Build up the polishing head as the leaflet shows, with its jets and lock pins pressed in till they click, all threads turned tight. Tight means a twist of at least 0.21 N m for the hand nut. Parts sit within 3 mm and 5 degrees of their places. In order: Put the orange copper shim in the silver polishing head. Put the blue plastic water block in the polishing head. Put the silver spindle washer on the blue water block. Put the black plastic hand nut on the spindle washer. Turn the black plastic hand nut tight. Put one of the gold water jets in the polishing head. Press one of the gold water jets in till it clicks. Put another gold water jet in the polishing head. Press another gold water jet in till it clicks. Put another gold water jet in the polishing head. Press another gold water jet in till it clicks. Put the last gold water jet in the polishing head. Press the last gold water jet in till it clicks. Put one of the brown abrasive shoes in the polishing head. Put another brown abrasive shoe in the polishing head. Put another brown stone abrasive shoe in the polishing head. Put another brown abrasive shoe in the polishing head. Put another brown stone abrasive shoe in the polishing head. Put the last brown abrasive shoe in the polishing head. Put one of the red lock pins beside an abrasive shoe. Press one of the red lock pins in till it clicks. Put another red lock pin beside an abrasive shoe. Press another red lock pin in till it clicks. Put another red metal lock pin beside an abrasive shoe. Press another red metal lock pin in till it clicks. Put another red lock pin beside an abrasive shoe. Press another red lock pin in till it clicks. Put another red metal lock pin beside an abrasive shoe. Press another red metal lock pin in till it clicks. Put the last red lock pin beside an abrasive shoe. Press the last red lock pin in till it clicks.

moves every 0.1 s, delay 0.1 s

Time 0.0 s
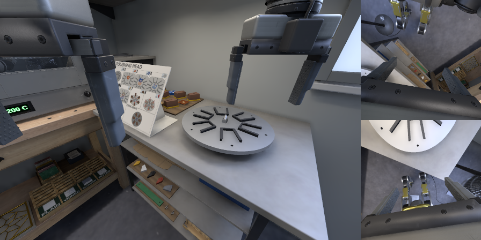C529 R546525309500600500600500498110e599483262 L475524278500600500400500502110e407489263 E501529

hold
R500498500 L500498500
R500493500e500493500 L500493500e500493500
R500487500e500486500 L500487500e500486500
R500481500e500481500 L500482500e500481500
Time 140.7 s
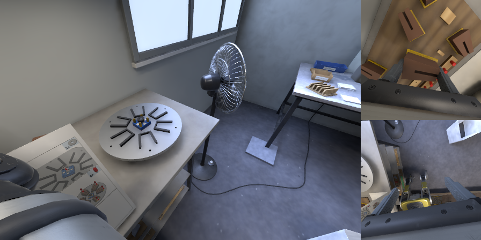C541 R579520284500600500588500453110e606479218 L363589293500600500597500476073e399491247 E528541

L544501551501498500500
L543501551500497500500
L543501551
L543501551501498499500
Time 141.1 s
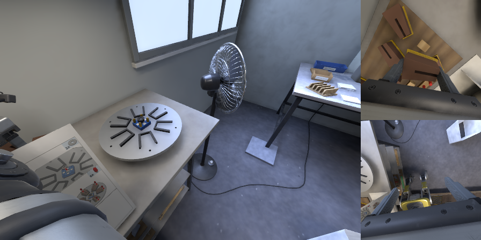C541 R579520284500600500588500453110e606479218 L384590318499600499598500480073e402487267 E528541

L543501552501498499500
L543500552501497500500
L543500552
L543500552501498500500
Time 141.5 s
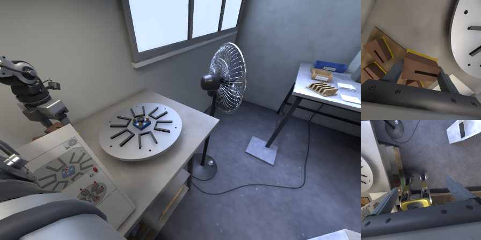C541 R579520284500600500588500453110e606479218 L401590338500600500599500483073e404490280 E528541

L543501551501498499500
L540503547501498499500
L535505542501497500500
L526510532
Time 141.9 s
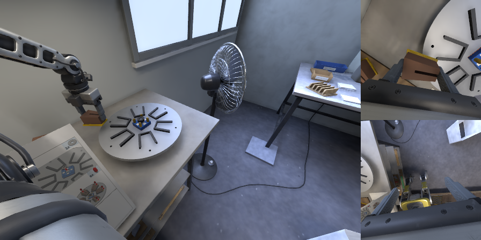C541 R579520284500600500588500453110e606479218 L420593361500600500599500487073e410500300 E528541

L516513520
L507509510
L502503504
hold
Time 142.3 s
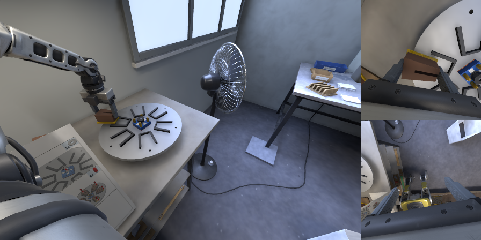C541 R579520284500600500588500453110e606479218 L425597366500600500599500488073e413504306 E528541

hold
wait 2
L501505500
L503511500
L511508499
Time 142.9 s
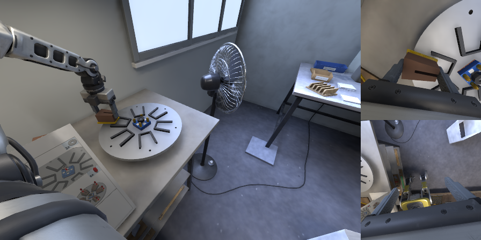C541 R579520284500600500588500453110e606479218 L425598366500600500599500487073e414504306 E528541

L519502498
L522500497
L520500497
L516500497
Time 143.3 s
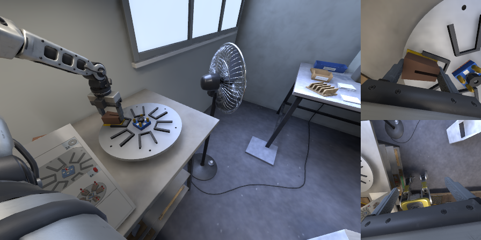C541 R579520284500600500588500453110e606479218 L432600366500600500599500487074e417503309 E528541

L512500498
L507500499
hold
hold
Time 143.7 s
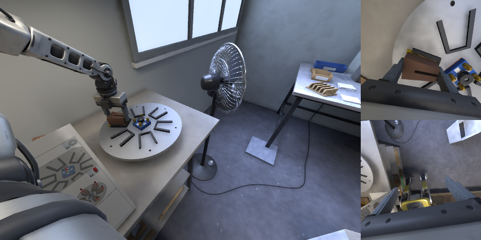C541 R579520284500600500588500453110e606479218 L436600365499600500599501487073e419502310 E528541

L501501500499500499510
hold
hold
hold
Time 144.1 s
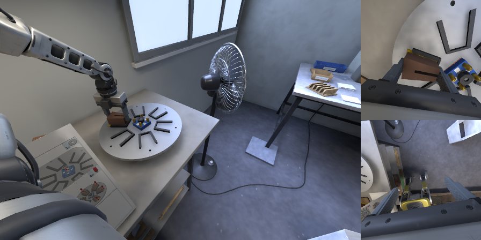C541 R579520284500600500588500453110e606479218 L436600365500600500599500487073e419502310 E528541

hold
hold
L500500500
hold
L500493500
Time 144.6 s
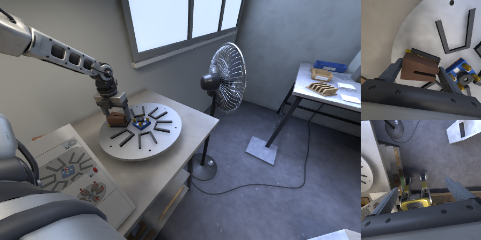C541 R579520284500600500588500453110e606479218 L437600365500600500599500487083e419503310 E528541

L500481500
L488473495501499500497
L467473485502498500497
L449481477503497500500
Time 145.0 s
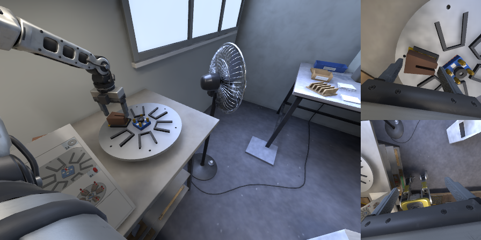C541 R579520284500600500588500453110e606479218 L435593364500600500599500488082e417499306 E528541

L440493473503496500500e474491462
L437501471503495500497
L437503471503495501500
L437504470503495501500
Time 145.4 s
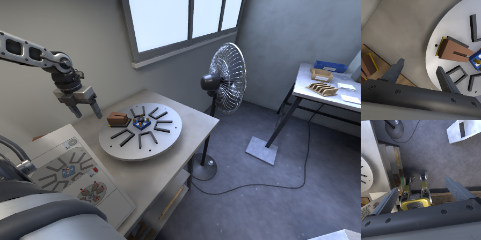C541 R579520284500600500588500453110e606479218 L407589351501600506600499495077e403495286 E528541

L436504468503495500500
L438504466503495500497
L439503464503495501500
L441503461503493501500
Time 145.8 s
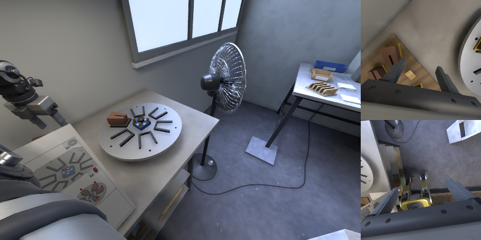C541 R579520284500600500588500453110e606479218 L380591337500599511600499502074e397496273 E528541

L443504458503489501500
L445504456503485502496
L447504453503482502500
L449503451503481502500
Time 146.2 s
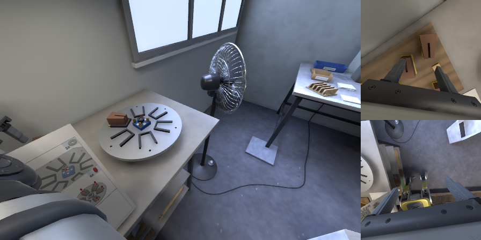C541 R579520284500600500588500453110e606479218 L358592321497599516598500517070e395498264 E528541

L451503449503481502500
L452503448503481502496
L453503447503481502500
L454504446503481502500
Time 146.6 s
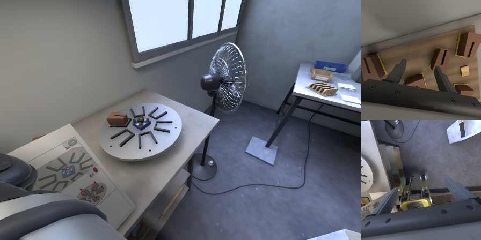C541 R579520284500600500588500453110e606479218 L336594299490598519589500545066e392502253 E528541

L455506446503480502500
L461510454502482502500
L471516467501488502500
L483516481500495501497
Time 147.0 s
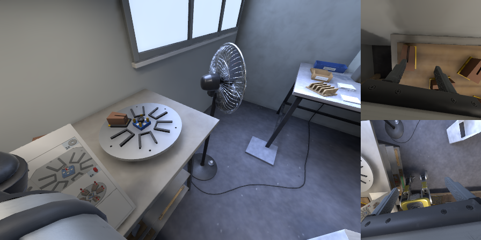C541 R579520284500600500588500453110e606479218 L317597276482596520573499569066e389512245 E528541

L493509492500499500497
L499503499500500500497
hold
hold
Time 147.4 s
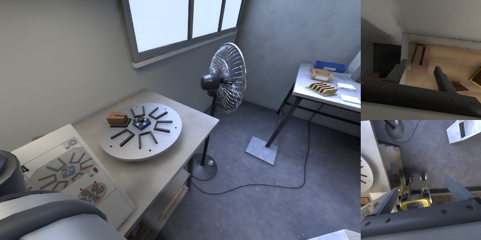C541 R579520284500600500588500453110e606479218 L313601271481596520570499572066e387518244 E528541

hold
L500500500
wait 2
L498510502
L496521504
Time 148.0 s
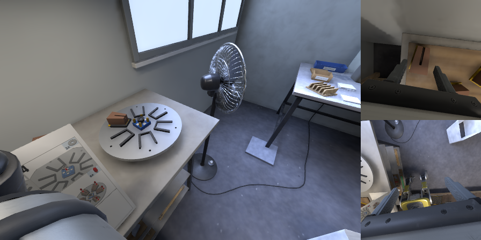C541 R579520284500600500588500453110e606479218 L313601271481596519570500572063e387518244 E528541

L495524505
L496520504e497521504
L498511502e499514499
L499504500499500501460e499506498
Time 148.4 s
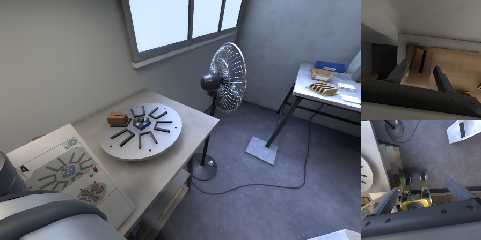C541 R579520284500600500588500453110e606479218 L311611273481596520570499572063e386527246 E528541

L499500499499500501460
L500500500500500500460
L500500500500500500490
L500498500500500500490
L500487500500500500490
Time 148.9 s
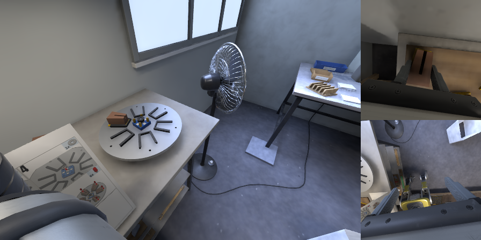C541 R579520284500600500588500453110e606479218 L311611273480596519570500572045e386528246 E528541

L502474503
L516465515
L532461530500501500500
L543466542500503500500
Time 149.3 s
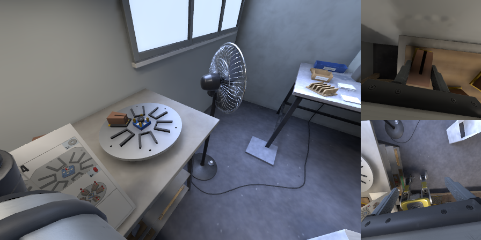C541 R579520284500600500588500453110e606479218 L316600278480596519570500572045e389512246 E528541

L547474547501504500500
L549479549501503499500
L550480549500503499500
L550480549500503500500
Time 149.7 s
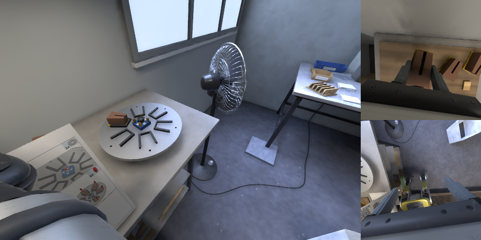C541 R579520284500600500588500453110e606479218 L333589295481596520573500569045e394497251 E528541

L550480549501503500500
L550480548501503500500
L550480547500504500500
L553481546500504499500
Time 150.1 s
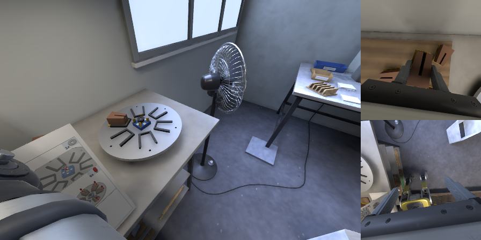C541 R579520284500600500588500453110e606479218 L358580319482596521576501565044e407482266 E528541

L556483543501503499500
L559486539501503500500
L562488534501504500500e524486517
L565491528500505499500e515491508
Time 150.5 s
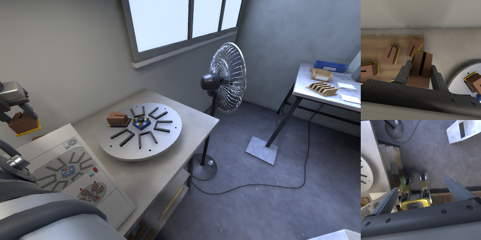C541 R579520284500600500588500453110e606478218 L383574337483596521580501561044e419474276 E528541

L567494522500505499500e508496504
L569500514501505500500e504499502
L570504506501505500500e504499504
L569508496501505499500e505499507
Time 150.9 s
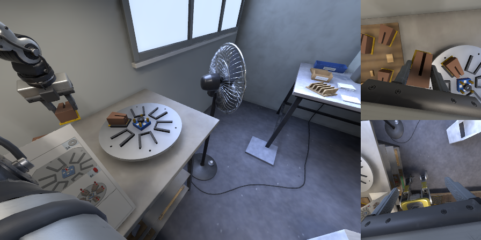C541 R579521284500600500588500453110e606479218 L409573345484596522584501555044e422473278 E528541

L568513487500505499500e504501510
L566517481500505499500e500507514
L565519477500505500500e494515520
L565519475500505499500e489524530
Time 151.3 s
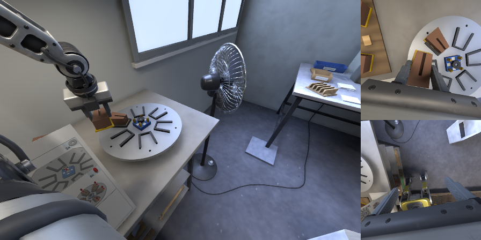C541 R579521284500600500588500453110e606479218 L443580339486596524588501547044e424476286 E528541

L563519475500505499500e490533540
L558520478500505499500e499538547
L551521481501504499500e512536547
L538522486500502499500e519529538
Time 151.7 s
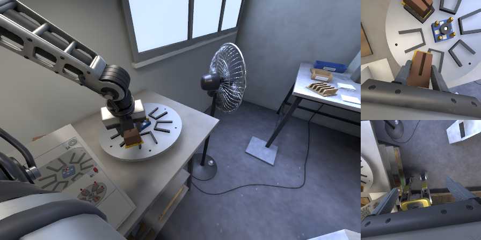C541 R579521284500600500588500453110e606479218 L466588330488596525591501540044e423486300 E528541

L524521491e516524528
L511514496500500499500e508516515
hold
hold
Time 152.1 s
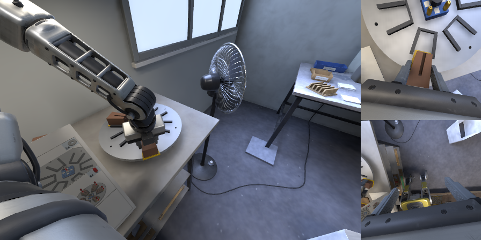C541 R579521284500600500588500453110e606479218 L478597325489596526592500538044e429497313 E528541

hold
L500500500
hold
hold
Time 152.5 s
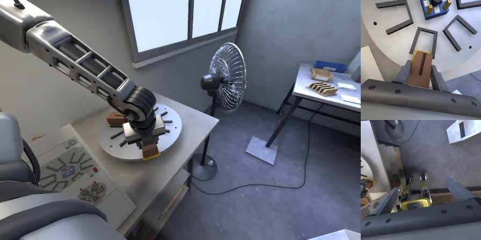C541 R579520284500600500588500453110e606479218 L478597325490596526592500538044e429497313 E528541

L499503501
L499506503
L499507503
L498506504
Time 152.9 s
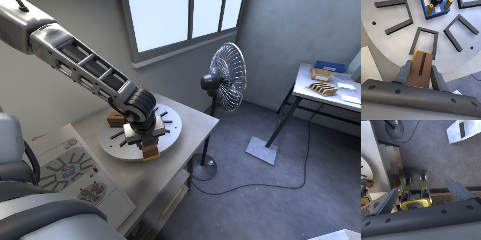C541 R579520284500600500588500453110e606479218 L478598326490596526592500539044e430498313 E528541

L495503511
L492501518
L491501521
L492501519
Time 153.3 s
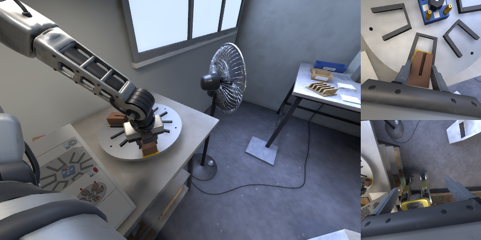C541 R579520284500600500588500453110e606479218 L476600331490596525592500538044e428499314 E528541

L493501516
L495501512
L497501507
hold
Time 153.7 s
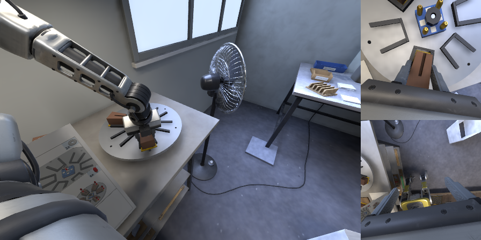C541 R579520284500600500588500453110e606479218 L473600338490596525592500538044e425500313 E528541

hold
hold
L500502501500500500511
hold
L500501501
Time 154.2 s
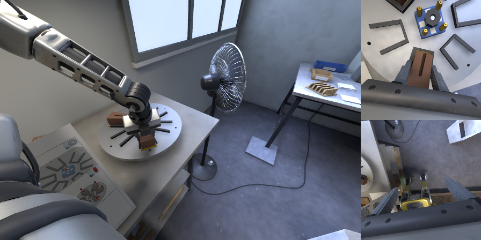C541 R579520284500600500588500453110e606479218 L473600338490596525592500539055e425500313 E528541

hold
L500498499
L500494500
L500487500
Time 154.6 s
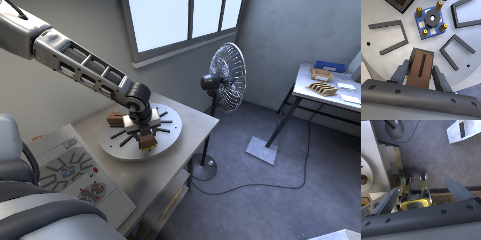C541 R579520284500600500588500453110e606479218 L473600338490596525592500539055e425500313 E528541

L501477498
L502469497
L502470497
L502477497
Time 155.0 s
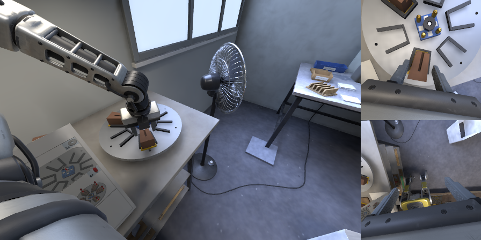C541 R579520284500600500588500453110e606479218 L473590337490596525592500538055e422496308 E528541

L501489499
hold
hold
hold
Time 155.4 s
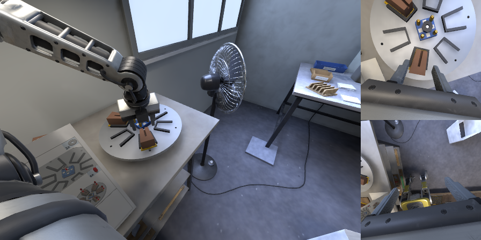C541 R579520284500600500588500453110e606479218 L474584337490596525592500538055e420494305 E528541

B500500499
B500500489
B500500472
R501500499 L501500500 B500500456
L502500500 B500500447
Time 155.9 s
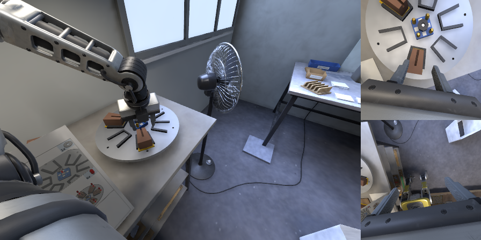C541 R579520284500600500588500453110e606479218 L474584337490596525592500538055e420494305 E528541

B500500447
R500500500 B500500456
B500500473
L499500500 B502500490
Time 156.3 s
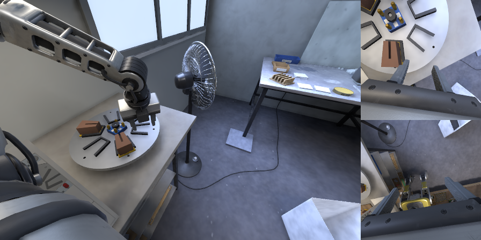C541 R579520284500600500588500453110e606479218 L474584337490596525592500539055e420494306 E528541

R499500501 L498500500 B512500500
L499500500 B527500502
B541500501
B551500499
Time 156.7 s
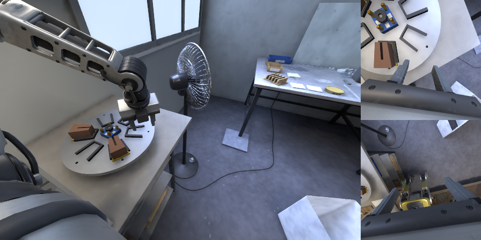C541 R579520284500600501588500453110e606479219 L474584337490596526592499538055e421495306 E528541

B556500499
B554500499
B548500500
B537500500
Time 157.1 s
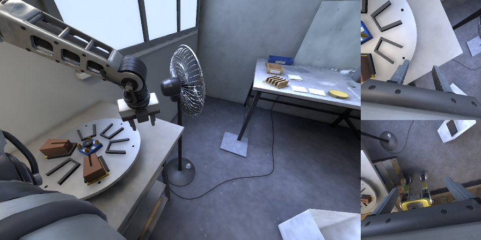C541 R579521284500600500588500453110e606479217 L474584337490596525592500539055e420494305 E528541

B522500500
B507500502
B499500512
B498500529
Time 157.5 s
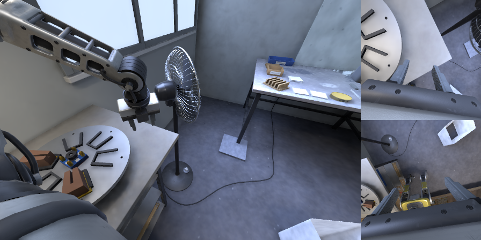C541 R579521284500600500588500453110e605479217 L474584336489596525592500539055e420494305 E528541

R499500501 L499501500 B500500545
L499501501 B501500557
R499500501 B500500563
B500500563
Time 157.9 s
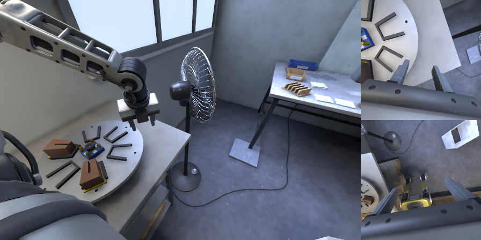C541 R579521284500600500588500453110e606479218 L474584336490596525592500539055e420494305 E528541

B500500557
B501500545
B500500529
B500500512
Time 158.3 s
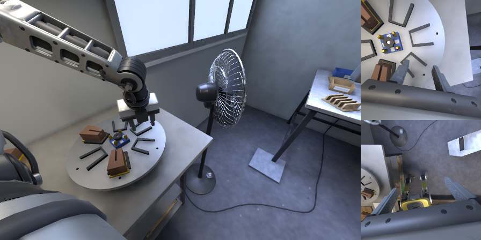C541 R579520284500600500588500453110e606479219 L474584336490596525592500538055e419495304 E528541

R501500499 L501500500
hold
hold
hold
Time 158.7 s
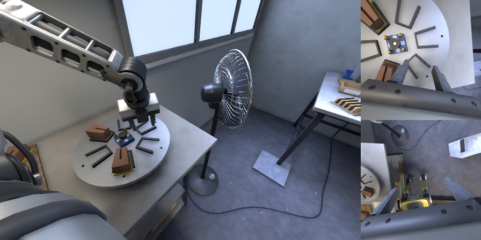C541 R579520284500600500588500453110e606479218 L474584337490596525592500539055e420494305 E528541

hold
L489501504499504500500
L476502508499509500505
L465503510498514500500
